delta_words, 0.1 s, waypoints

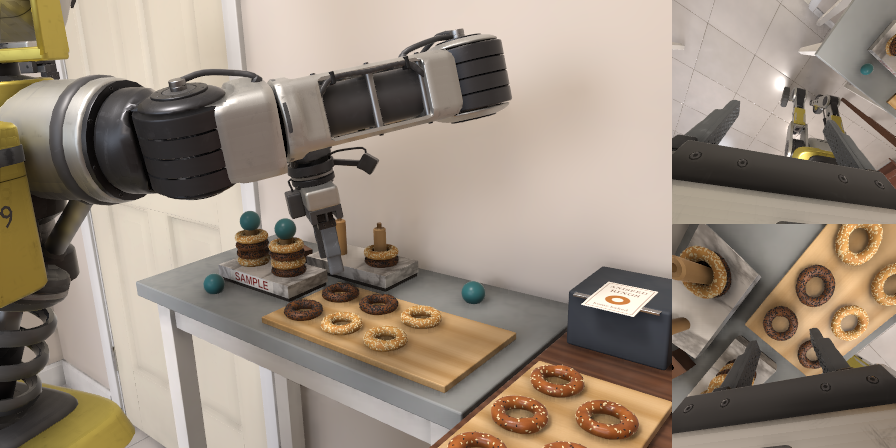R -27 315 907, 14 99 3, 22 0 -98, 66. L -496 93 1011, 0 100 0, 92 0 -39, 110. Base. Camera 1233, -2 28 96, 100 6 0

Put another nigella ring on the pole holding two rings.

R left 36 down 18 near 43 cw 9 L right 0 B500500500
